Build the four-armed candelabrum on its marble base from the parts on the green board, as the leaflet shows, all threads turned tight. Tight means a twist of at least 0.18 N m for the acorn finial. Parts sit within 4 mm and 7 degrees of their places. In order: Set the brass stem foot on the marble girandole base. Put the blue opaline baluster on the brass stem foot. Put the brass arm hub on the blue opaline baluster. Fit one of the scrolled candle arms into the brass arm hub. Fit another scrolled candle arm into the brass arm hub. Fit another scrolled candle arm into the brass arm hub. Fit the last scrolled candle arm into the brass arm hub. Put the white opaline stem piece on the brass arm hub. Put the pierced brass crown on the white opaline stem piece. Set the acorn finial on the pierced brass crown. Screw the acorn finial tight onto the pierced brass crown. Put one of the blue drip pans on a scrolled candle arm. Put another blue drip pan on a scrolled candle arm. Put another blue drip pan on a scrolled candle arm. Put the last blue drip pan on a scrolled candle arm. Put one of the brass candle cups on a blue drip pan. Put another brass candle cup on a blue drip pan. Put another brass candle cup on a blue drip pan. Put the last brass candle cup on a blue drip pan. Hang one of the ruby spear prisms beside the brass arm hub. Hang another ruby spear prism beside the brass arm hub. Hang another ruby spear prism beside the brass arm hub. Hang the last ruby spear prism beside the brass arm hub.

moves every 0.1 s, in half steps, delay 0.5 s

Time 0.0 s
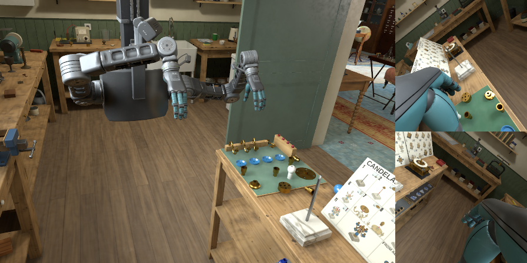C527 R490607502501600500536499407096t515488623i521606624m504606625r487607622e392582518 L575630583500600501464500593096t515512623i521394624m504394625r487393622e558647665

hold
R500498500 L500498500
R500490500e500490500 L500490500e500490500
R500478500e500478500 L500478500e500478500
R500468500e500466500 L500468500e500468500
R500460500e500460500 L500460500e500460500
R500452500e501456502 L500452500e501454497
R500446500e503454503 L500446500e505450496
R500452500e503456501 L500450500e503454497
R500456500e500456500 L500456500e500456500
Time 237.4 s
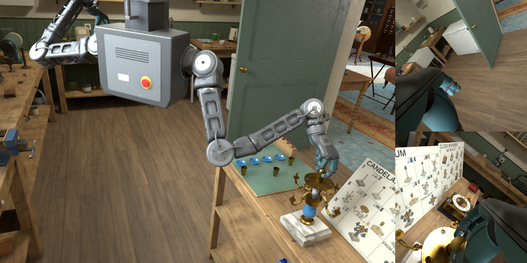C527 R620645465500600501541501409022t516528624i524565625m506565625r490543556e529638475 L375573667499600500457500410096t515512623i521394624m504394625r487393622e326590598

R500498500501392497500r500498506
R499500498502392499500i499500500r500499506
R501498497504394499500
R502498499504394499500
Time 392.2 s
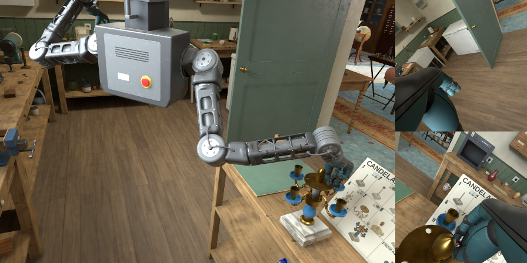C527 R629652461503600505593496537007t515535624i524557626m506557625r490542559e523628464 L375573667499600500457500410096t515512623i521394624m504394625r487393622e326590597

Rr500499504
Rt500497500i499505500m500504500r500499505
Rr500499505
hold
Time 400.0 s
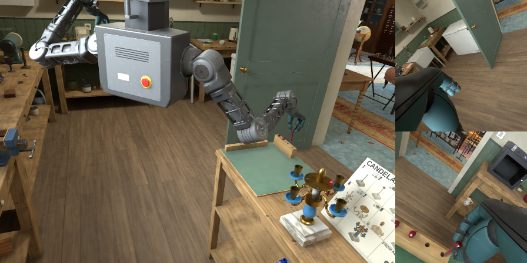C527 R639670599500600501595500533008t515535624i524558625m506557625r490542559e565635516 L375573666499600500457500410096t515512623i521394624m504394625r487393622e326590597

R484462377e449486423
R487462378e446484429
R487462378500498500500
R487462378
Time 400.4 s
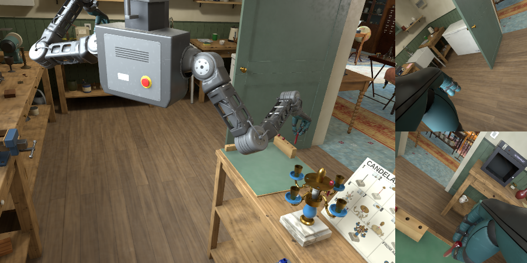C527 R636662574500600501594500534007t516535624i524558625m506556625r490543556e559634494 L375573667499600500457500410096t515512623i521394624m504394625r487393622e326590597

R485462379
R485462379
R487462378
R487462378498498501500
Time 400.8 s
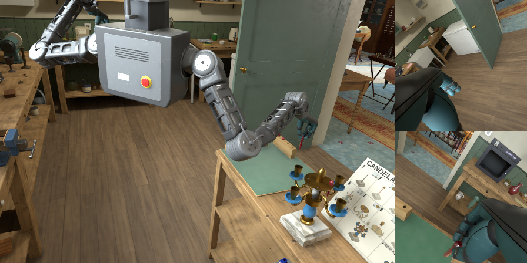C527 R633654548499600501594500534007t516535624i524558625m506556625r490543556e549631478 L375573666499600500457500410096t515512623i521394624m504394625r487393622e326590597

R487462378
R487462378
R487462378501500502500
R487466385
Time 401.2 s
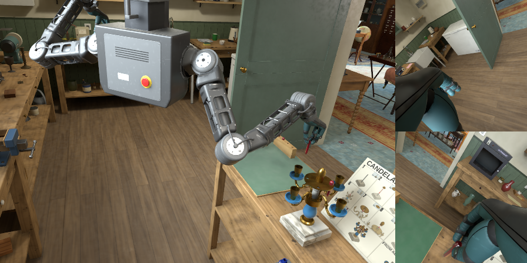C527 R630646523500600501594500535007t516535624i524558625m506556625r490543556e537629468 L375573667499600500457500410096t515512623i521394624m504394625r487393622e326590597

R488476393
R490500425
R495520459
R499522486
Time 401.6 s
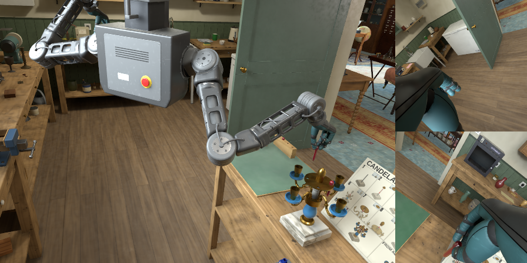C527 R627638497500600501593500536007t516535624i524558625m506556625r490543556e528625462 L375573667499600500457500410096t515512623i521394624m504394625r487393622e326590597

hold
hold
hold
hold
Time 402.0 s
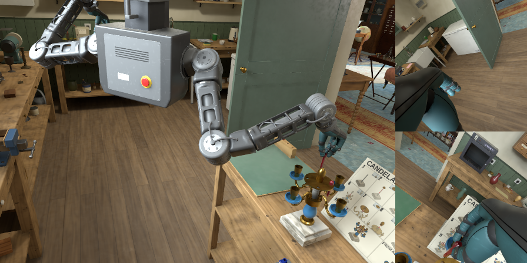C527 R625633476499600501593501536007t516535624i524558625m506556625r490543556e523622459 L375573666499600500457500410096t515512623i521394624m504394625r487393622e326590597

hold
R500500500497498499500
R498502501
R498506501498500501500
R499510503
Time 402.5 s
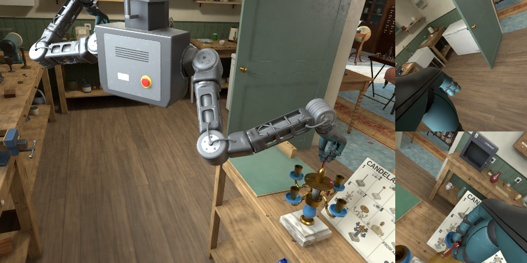C527 R625636474499600501593501536007t516535624i524558625m506556625r490543556e522623459 L375573667499600500457500410096t515512623i521394624m504394625r487393622e326590597

R501510502
R500510500
R499510498
R500512500
R500510500
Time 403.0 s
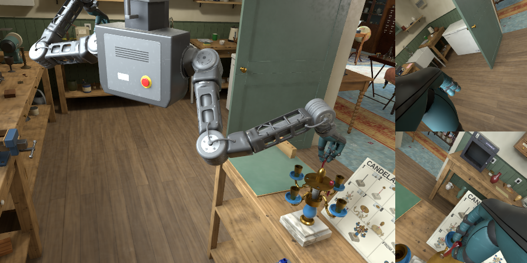C527 R624637474499600500593501537007t516535624i524558625m506556625r490543556e522623459 L375573667499600500457500410096t515512623i521394624m504394625r487393622e326590597

hold
hold
hold
R500518500
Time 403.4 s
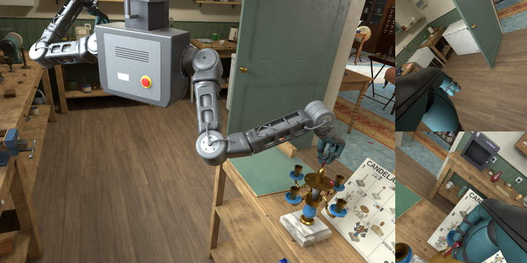C527 R624639474499600500593501536007t516535624i524558625m506556625r490543556e521623459 L375573667499600500457500410096t515512623i521394624m504394625r487393622e326590597

R500536500
R500542500
R500534500
R500526500
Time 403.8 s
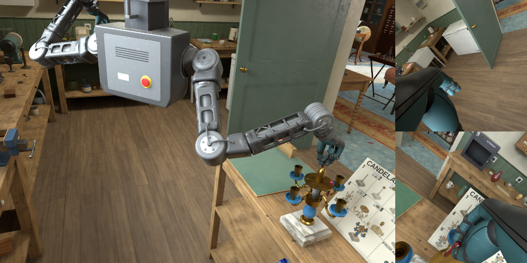C527 R624640474499600500593501536007t516535624i524558625m506556625r490543556e521624460 L375573667499600500457500410096t515512623i521394624m504394625r487393622e326590597

R500520500
R500516500
R500514500
R500510500
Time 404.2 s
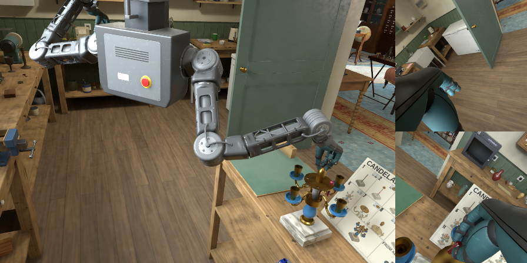C527 R624647475499600500593501536007t516535624i524558625m506556625r490543556e519626461 L375573667499600500457500410096t515512623i521394624m504394625r487393622e326590597

hold
hold
hold
R500500500t500504499i499497499m500498499
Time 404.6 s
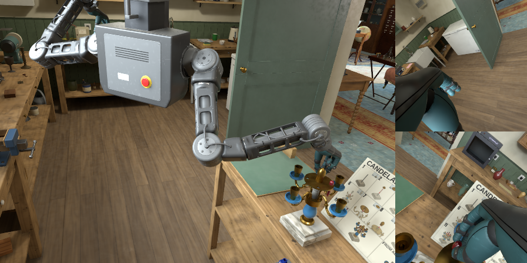C527 R624651474499600500593501536007t516535624i524558625m506556625r490543556e518627462 L375573667499600500457500410096t515512623i521394624m504394625r487393622e326590597

Rt500501500i500499500m500499500
Rt500498500i500502500m500502500
Rt500496500i500505500m500505500
Rt500492500i500509500m500511500r500499502
Rt500494500m500509500r500499505
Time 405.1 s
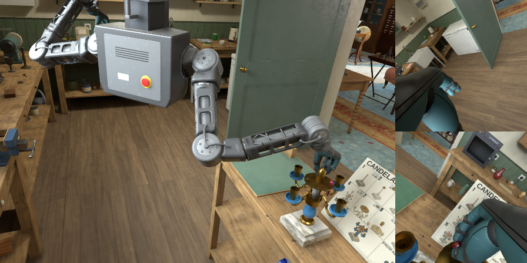C527 R624652474499600500593501536007t516535624i524558625m506556625r490543556e518627462 L375573667499600500457500410096t515512623i521394624m504394625r487393622e326590597

Ri500504500m500505500r500499505
Rr500499506
Rr500499505
Rr500499504
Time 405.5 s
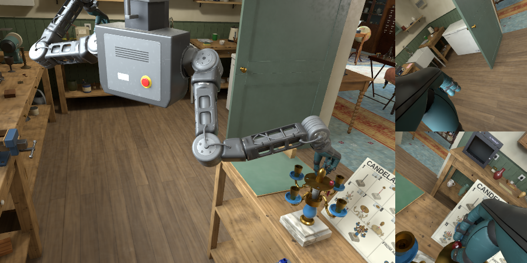C527 R624652474499600500593501536014t515532625i524561625m506560625r490543556e518627462 L375573667499600500457500410096t515512623i521394624m504394625r487393622e326590597

R500486500
R500460500
R509446512
R528448532500502500500
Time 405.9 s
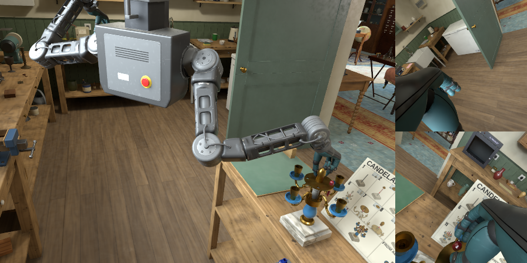C527 R624652474499600500593501536025t515527624i524567626m506567625r490541563e518627462 L375573667499600500457500410096t515512623i521394624m504394625r487393622e326590597

R548472556500504500500
R564504576500506500500
R569526589500506500500
R568534596500506500500
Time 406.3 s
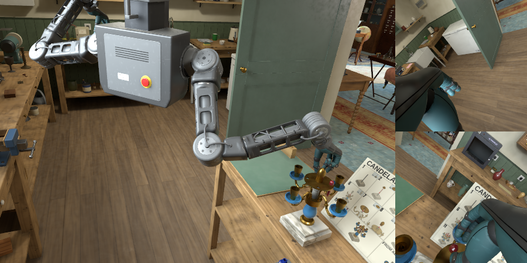C527 R624647475499600500593501536026t515527625i524567626m506567625r490540566e519626462 L375573667499600500457500410096t515512623i521394624m504394625r487393622e326590597

R565534599499508498500e567502528
R557534602499508498500
R550532605499506498500
R545532609501506497500
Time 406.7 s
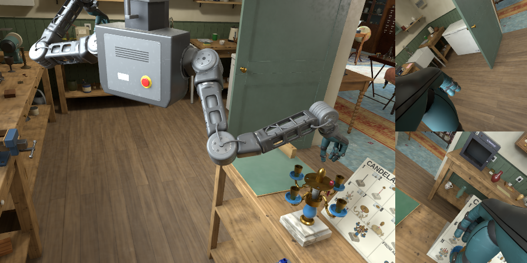C527 R635643487498600500594502534026t515527625i524567626m506567625r490540566e529625462 L375573666499600500457500410096t515512623i521394624m504394625r487393622e326590597

R538532610502506499500
R531532612502508499500
R525532615499508498500
R518532618499506498500
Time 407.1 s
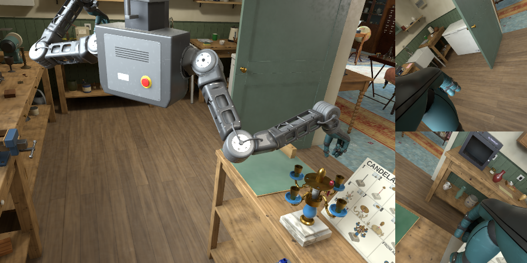C527 R648650508498600499596502529026t515527625i524567626m506567625r490540566e544625468 L375573666499600500457499410096t515512623i521394624m504394625r487393622e326590597

R511532616500506500500
R505532616502506499500
R498532617502506499500
R492532617502506499500
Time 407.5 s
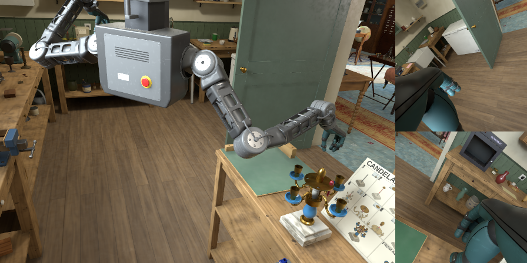C527 R655657531499600500597501524026t515527625i524567626m506567625r490540566e555627478 L375573666499600500457499410096t515512623i521394624m504394625r487393622e326590597

R486530617500506500500
R479530616499506498500
R472530614501506497500
R465532614502506499500
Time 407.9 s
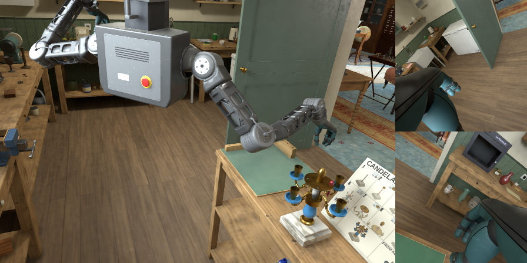C527 R657664556499600500598501519026t515527625i524567626m506567625r490540566e565628491 L375573667499600500457499410096t515512623i521394624m504394625r487393622e326590597

R460532612502506499500
R455530610500506500500
R448528604500506500500e487506576
R448526598500506500500
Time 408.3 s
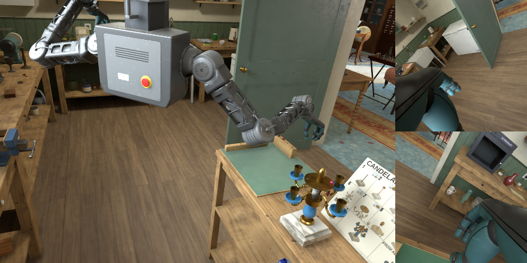C527 R654670580499600500599501515026t515527625i524567626m506567625r490540566e569631507 L375573667499600500457499410096t515512623i521394624m504394625r487393622e326590597

R454522580
R462518558502504499500
R476510533
R491504514
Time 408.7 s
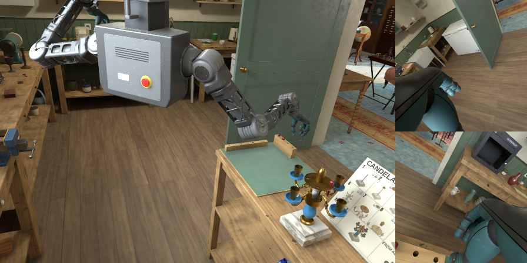C527 R645677604499600500599501511026t515527625i524567626m506567625r490540566e567634525 L375573667499600500457499410096t515512623i521394624m504394625r487393622e326590597

hold
hold
hold
R503522507
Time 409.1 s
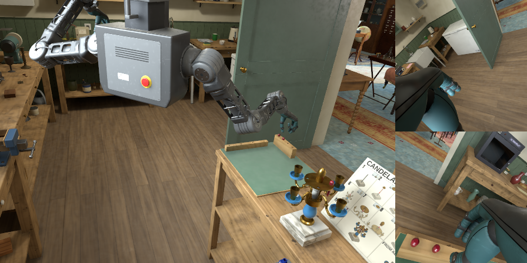C527 R636681619499600500600501507026t515527625i524567626m506567625r490540566e563635538 L375573667499600500457500410096t515512623i521394624m504394625r487393622e326590597

R508542514
R507552517
R505548513500500500500
R503542507
R501534504
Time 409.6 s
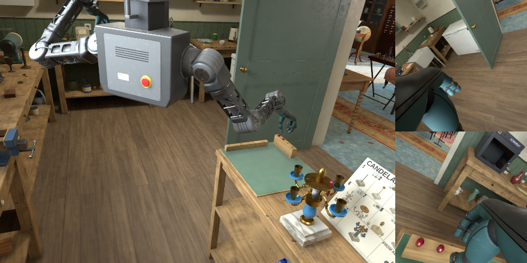C527 R635681620500600501600500507026t515527625i524567626m506567625r490540566e563635539 L375573667499600500457500410096t515512623i521394624m504394625r487393622e326590597

R501520502
hold
hold
hold
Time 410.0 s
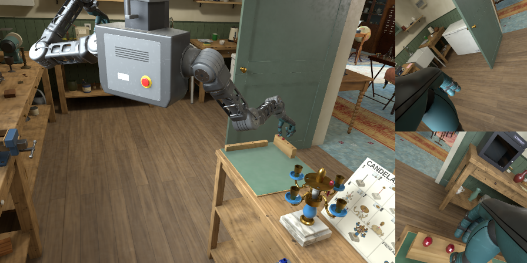C527 R637690623499600500600501507026t515527625i524567626m506567625r490540566e562634544 L375573667499600500457500410096t515512623i521394624m504394625r487393622e326590597

Rt500506500i500495500m500495500
hold
Ri500494500m500495500
Rt500505500i500494500m500495500
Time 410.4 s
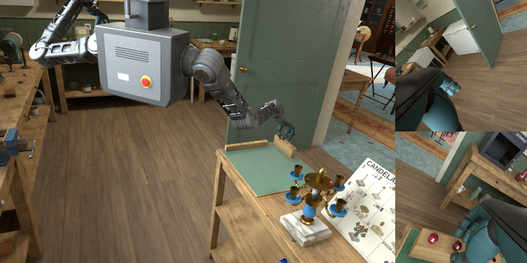C527 R637695623499600500600501507025t515527625i524567626m506567625r490540566e561633546 L375573667499600500457500410096t515512623i521394624m504394625r487393622e326590597

Rt500505500i500494500m500495500
Ri500494500m500495500
Rt499500500i500498500m500495500
Rt500504498i499497498m500499499
Rt501510497i499495498m500498498r500500498
